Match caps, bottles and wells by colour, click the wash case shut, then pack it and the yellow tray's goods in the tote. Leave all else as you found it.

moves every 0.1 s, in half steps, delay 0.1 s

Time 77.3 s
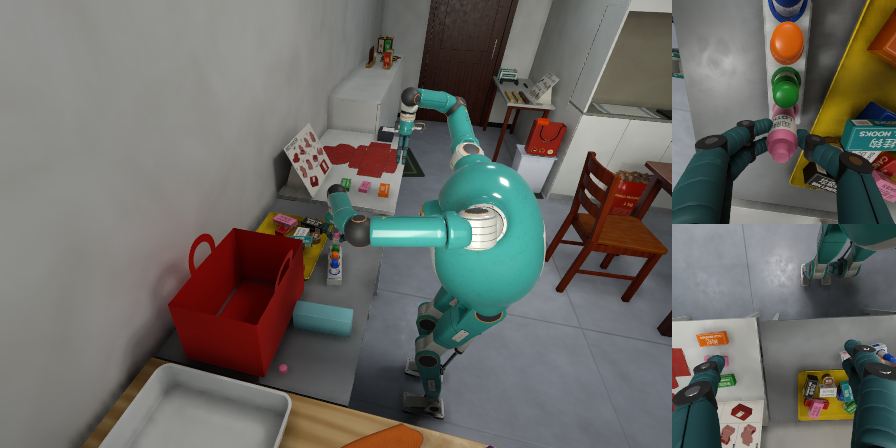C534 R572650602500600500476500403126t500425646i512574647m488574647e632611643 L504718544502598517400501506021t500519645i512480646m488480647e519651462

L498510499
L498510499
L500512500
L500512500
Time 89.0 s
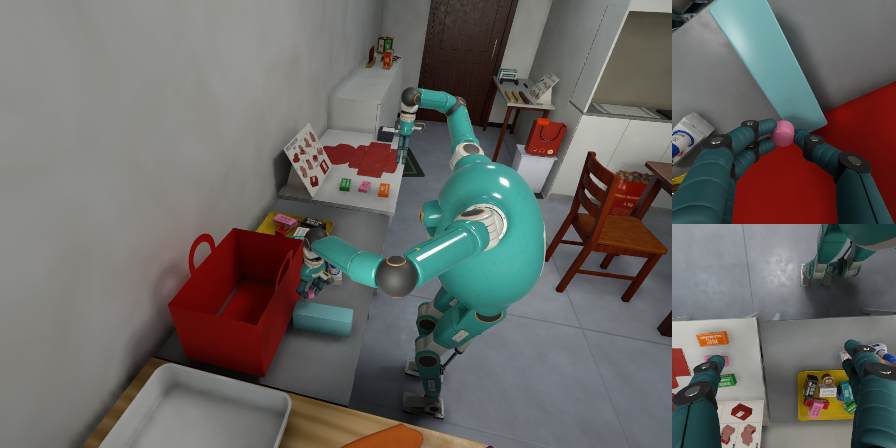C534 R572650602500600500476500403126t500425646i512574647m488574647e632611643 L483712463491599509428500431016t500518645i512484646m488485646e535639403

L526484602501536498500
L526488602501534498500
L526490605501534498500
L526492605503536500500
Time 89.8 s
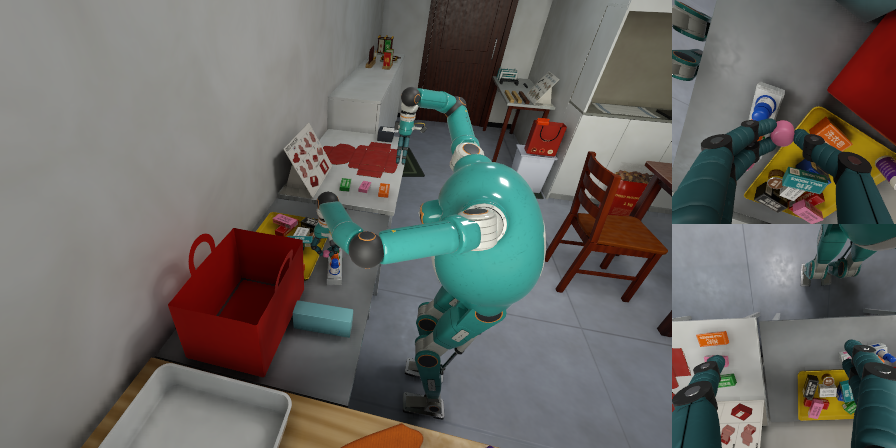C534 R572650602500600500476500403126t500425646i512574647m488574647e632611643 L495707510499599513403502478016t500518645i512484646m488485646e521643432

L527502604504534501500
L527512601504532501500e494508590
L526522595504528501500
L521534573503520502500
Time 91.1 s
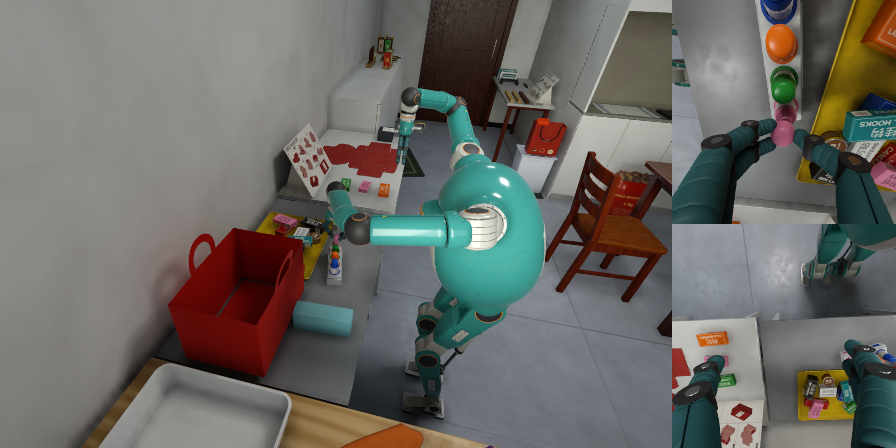C534 R572650602500600500476500403126t500425646i512574647m488574647e632611643 L504715544503599517401501515016t500518645i512484646m488485646e519649462

L498510499
L498512499
L497512500
L497510500
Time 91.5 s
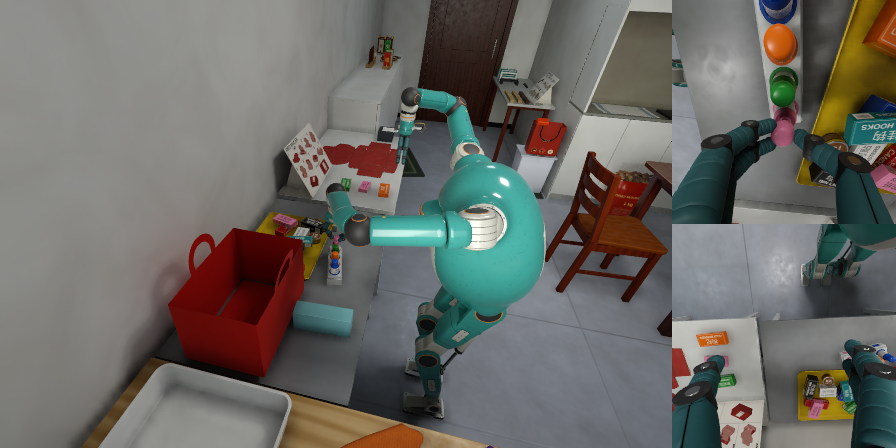C534 R572650602500600500476500403126t500425646i512574647m488574647e632611643 L504717544503599517401501515016t500518645i512484646m488485646e519651462

L498510499
L498510499
L500512500
L500512500
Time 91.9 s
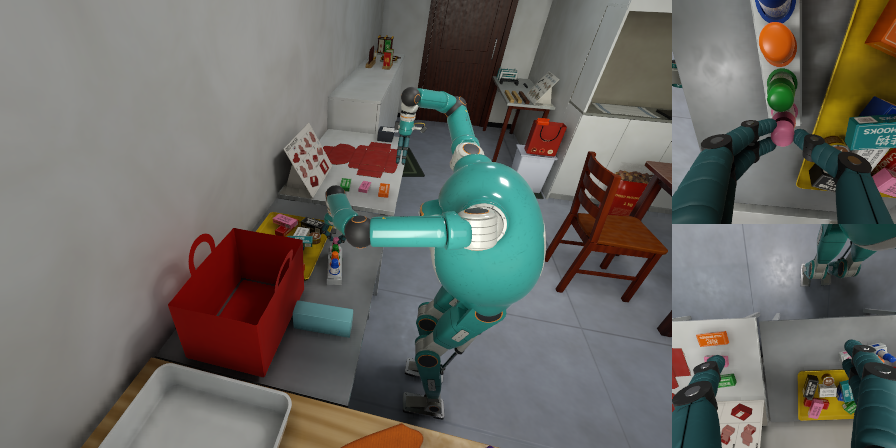C534 R572650602500600500476500403126t500425646i512574647m488574647e632611643 L503719544503599517401501515016t500518645i512484646m488485646e520652462

L500512500
L500512500
L501516498
L501500498
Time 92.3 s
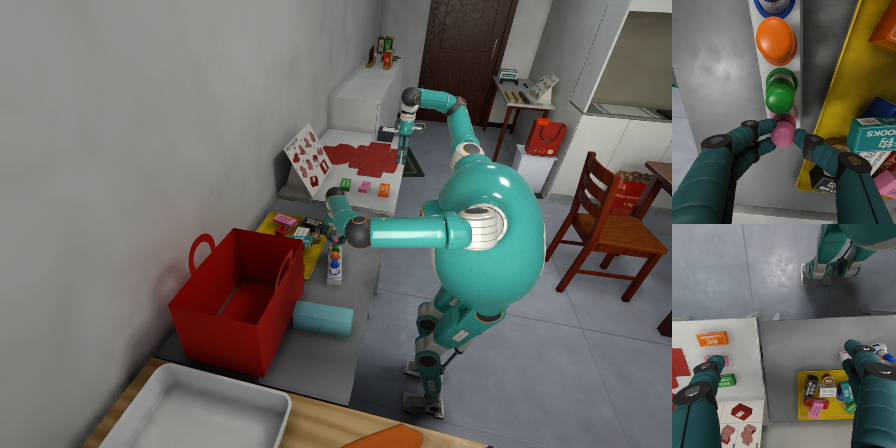C534 R572650602500600500476500403126t500425646i512574647m488574647e632611643 L503721544503598517401500515016t500518645i512484646m488485646e520653463

hold
hold
hold
hold
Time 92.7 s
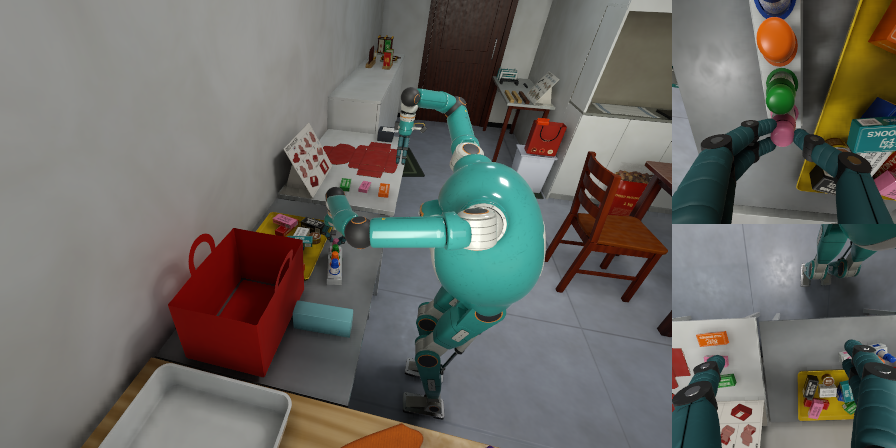C534 R572650602500600500476500403126t500425646i512574647m488574647e632611643 L503721544503599517401501515016t500518645i512484646m488484646e520653463

hold
L498500499t500492497i500506498m500506498
Lt500501500i500501500m500501500
Lt500501500i500499500m500499500
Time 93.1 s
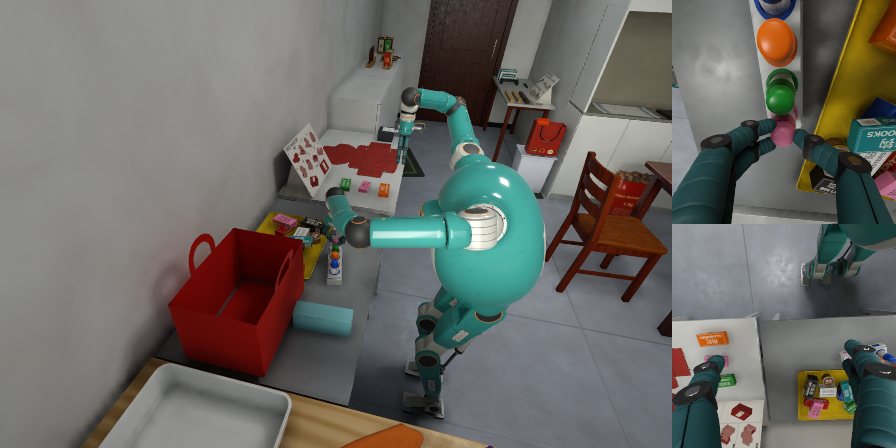C534 R572650602500600500476500403126t500425646i512574647m488574647e632611643 L503721544503599517401501515017t500518645i512484646m488484646e520653463

L500500500t500502500i500497500m500497500
Lt500503500i500496500m500496500
Lt500506500i500493500m500493500
Lt500505500
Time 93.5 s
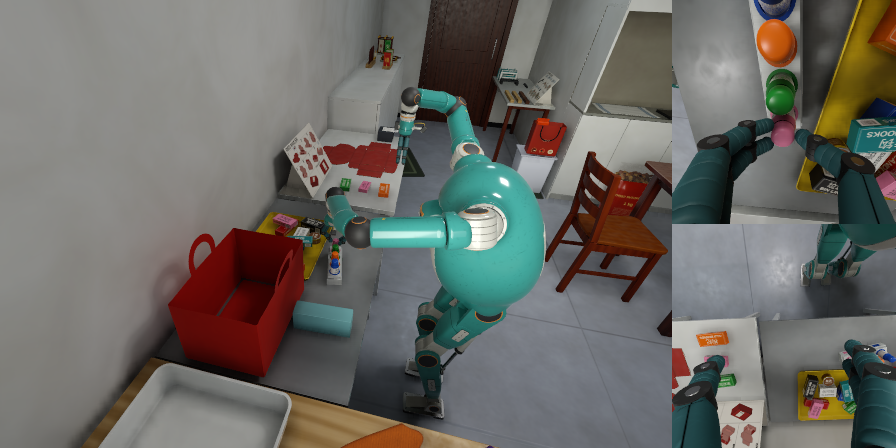C534 R572650602500600500476500403126t500425646i512574647m488574647e632611643 L503721544503599517401501515024t500522646i512480647m488481647e520653463

Lt500503500
hold
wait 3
L500498500
hold
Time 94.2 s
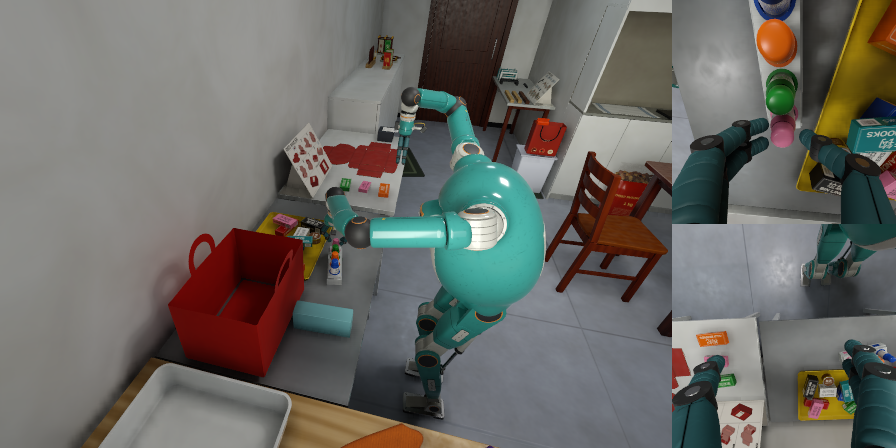C534 R572650602500600500476500403126t500425646i512574647m488574647e632611643 L503721544503599517401501515033t500526646i512475647m488476647e520653463

L500492500
L500482500
L499474502494500501500
L499472502486500502500
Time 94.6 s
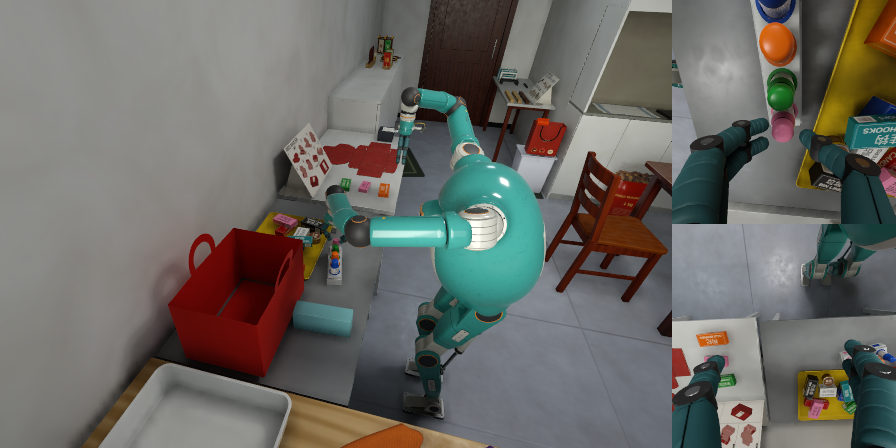C534 R572650602500600500476500403126t500425646i512574647m488574647e632611643 L503718544503599516401501515033t500526646i512475647m488476647e519651462

L500480503480500502500
L499492504479500504500
L498500503483500505500
L499502502490500503500
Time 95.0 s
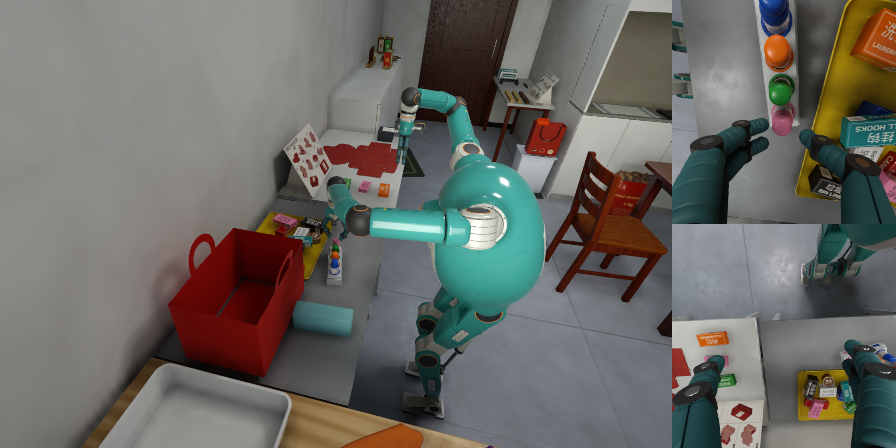C534 R572650602500600500476500403126t500425646i512574647m488574647e632611643 L503715544501600503401500515033t500526646i512475647m488476647e520647470

hold
hold
hold
Lt500495500i500505500m500505500
hold
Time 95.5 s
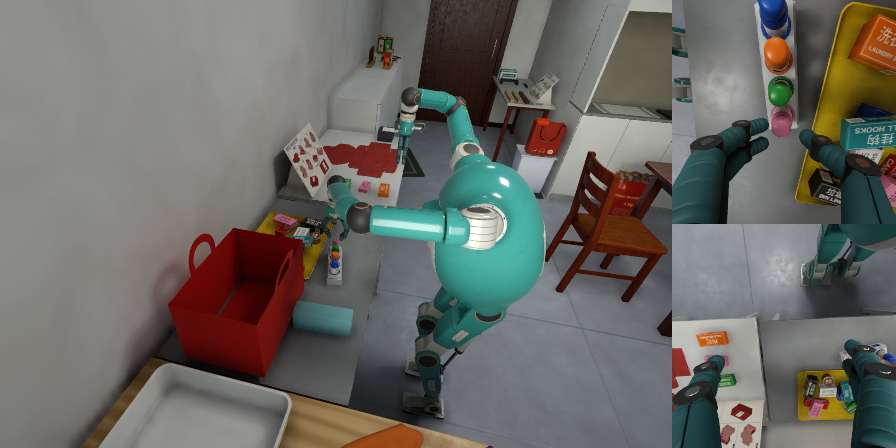C534 R572650602500600500476500403126t500425646i512574647m488574647e632611643 L503715544500600500401500515032t500525646i512476647m488476647e521646473

L498500499t500495500i500505500m500505500
Lt500495500i500505500m500505500
Lt500495500i500505500m500505500
Lt500495500i500505500m500505500
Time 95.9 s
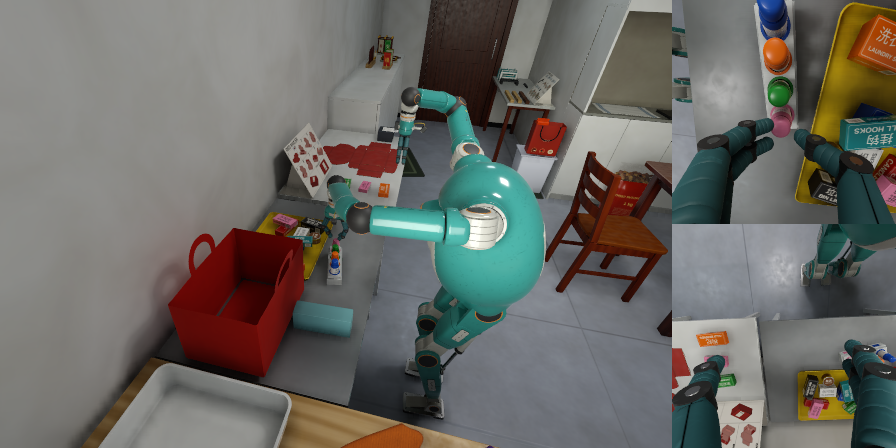C534 R572650602500600500476500403126t500425646i512574647m488574647e632611643 L503715544500600500401500515019t500519646i512482647m488482647e521646473

Lt500495500i500505500m500505500
Lt500495500i500505500m500505500
Lt500498500i500501500m500501500
Lt500493497i500505498m500505498
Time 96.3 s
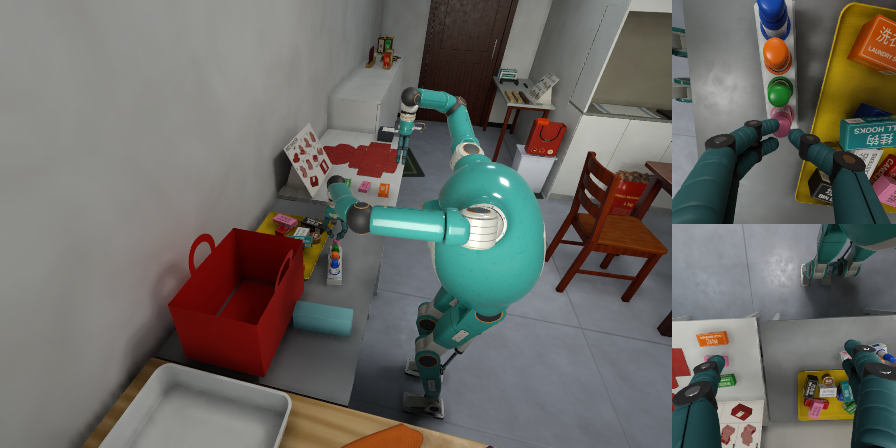C534 R572650602500600500476500403126t500425646i512574647m488574647e632611643 L503715544500600500401500515008t500513646i512487647m488488647e521646473

Lt500497499i500503499m500503499
Lt500492497i500507498m500507498
Lt500489495i500509496m500509496
Lt500503501i500498501m500498501
